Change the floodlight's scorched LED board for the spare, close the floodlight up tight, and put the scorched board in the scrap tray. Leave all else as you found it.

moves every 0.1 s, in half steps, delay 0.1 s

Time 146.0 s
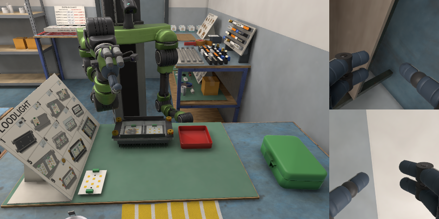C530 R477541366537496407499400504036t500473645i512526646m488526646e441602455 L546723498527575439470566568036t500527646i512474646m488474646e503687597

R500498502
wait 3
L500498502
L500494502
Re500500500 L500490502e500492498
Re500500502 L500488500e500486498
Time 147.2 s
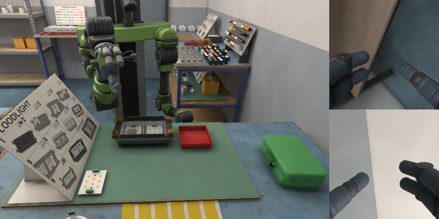C530 R477541366537496407498400504036t500473645i512526646m488526646e441602455 L546719498527575439470566568036t500527646i512474646m488474646e503684597

Re497498504 L500474502e500474498
Re497498504 L500470500e500472498
Re497498504 L500468500e500468498
Re497498506 L500466500e500466498
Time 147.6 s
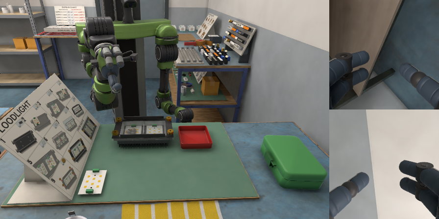C530 R477541366537496407499400504036t500473645i512526646m488526646e441602456 L546715498527575439470566568036t500527646i512474646m488474646e503680597

Re497496506 L500464502e500464498
Re497496508 L500462502e500462498
Re497496508 L500458502e500460498
Re496494510 L500456500e500456498
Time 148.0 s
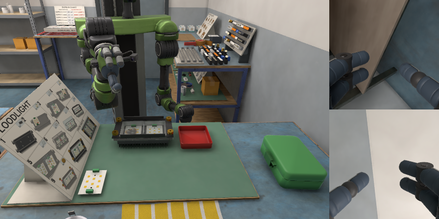C530 R477541366537496407498400504036t500473645i512526646m488526646e440601457 L546708498527575439470566568036t500527646i512474646m488474646e503674597

Re496494510 L500454500e500454498
Re494494511 L498454500e500452498
Re494494511 L498452502e500452498
Re494492513 L500448502e500452498
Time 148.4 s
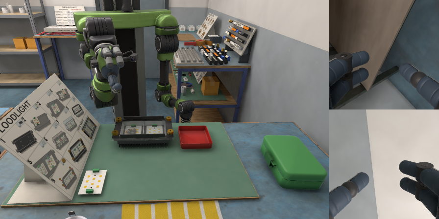C530 R477541366537496407498400504036t500473645i512526646m488526646e439600459 L546700498527575439470566568036t500527646i512474646m488474646e503666597

Re494492513 L500446502e500452498
Re493490515 L500446500e501452496
Re493490515 L500446500e501450496
R500500502e493488517 L500444502e501450496
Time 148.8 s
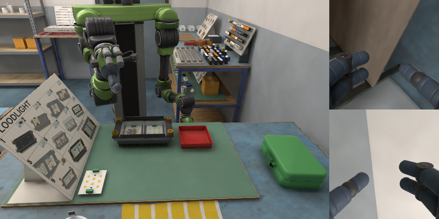C530 R477541366537496407498400504036t500473645i512526646m488526646e439599461 L546691498527575439470567568036t500527646i512474646m488474646e503657597

Re493488517 L500442502e501450496
Re493488517 L500444502e501450496
Re493486517 L500446502e501450496
Re493486517 L500446502e501450496
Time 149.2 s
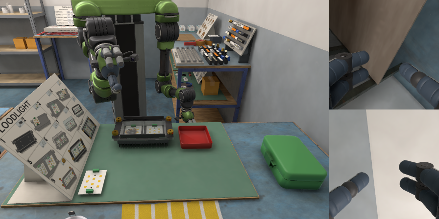C530 R477541366537496407498400504036t500473645i512526646m488526646e437597464 L546681498527575439470566568036t500527646i512474646m488474646e503648597

Re493484517 L500448502e500450498
Re493484519 L500450500e500450498
Re493482519 L500450500e500450498
Re491482519 L500448500e500450498
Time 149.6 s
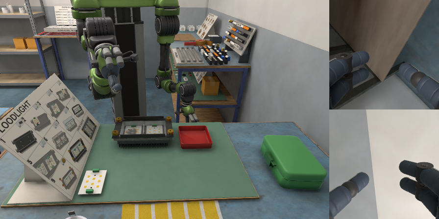C530 R477542366537496407498400504036t500473645i512526646m488526646e436594467 L546672498527575439470566568036t500527646i512474646m488474646e503639597

Re491482519 L498450502e500450498
Re491480519 L498448502e500450498
Re490480521 L500448502e500450498
Re490478521 L500448502e501450496
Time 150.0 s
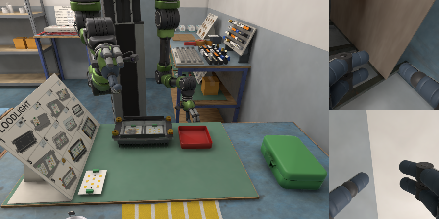C530 R477542366537496407498400504036t500473645i512526646m488526646e435591471 L546663498527575439470566568036t500527646i512474646m488474646e503631597

Re490478521 L500450502e500450498
Re490478521 L500450502e500450498
R497498504e490476521 L500448502e501450496
Re490476521 L500450500e501450496
